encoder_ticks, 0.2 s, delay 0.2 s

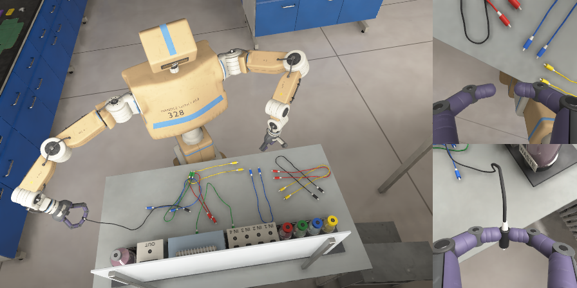R joints 87 81 -114 38 -76 53 100, 261 -634 155, 31 45 -84, 64 -75 -16, 6, tips 0 -12 128, 0 11 129. L joints 113 39 -127 111 -64 16 -98, 337 293 172, -13 -3 -99, 24 -97 0, 21, tips 0 19 130, 0 -19 131. Torso joints 570. Base. Camera 929 -175 1312, -53 18 -83, 44 89 -9
3040,2973,752,2485,1182,2653,3184,6,0,-12,128,0,11,129,3332,2492,605,3308,1316,2231,930,21,0,19,130,0,-19,131,570,0,0,2048

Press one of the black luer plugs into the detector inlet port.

3032,2970,606,2530,1310,3094,3227,0,0,5,117,0,-17,107,3332,2492,605,3307,1316,2231,929,22,0,20,130,0,-19,131,570,0,0,2048
